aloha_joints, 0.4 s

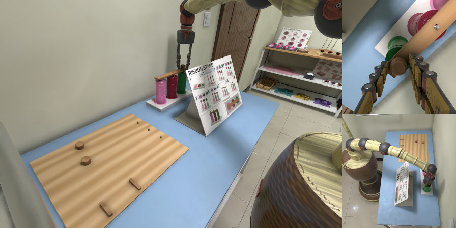R joints 30 61 7 36 0 75 20, 754 -421 977, 0 0 -100, 77 64 0, 38. Torso joints 243. Base. Camera 288 416 1262, 44 -70 -55, -83 -56 5
[0.528, 1.070, 0.120, 0.637, 0.001, 1.309, 0.353, 0.29, 0.243, 0.000, 0.000, 0.000]

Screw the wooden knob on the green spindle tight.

[0.529, 1.074, 0.116, 0.634, 0.001, 1.314, -0.643, 0.29, 0.243, 0.000, 0.000, 0.000]
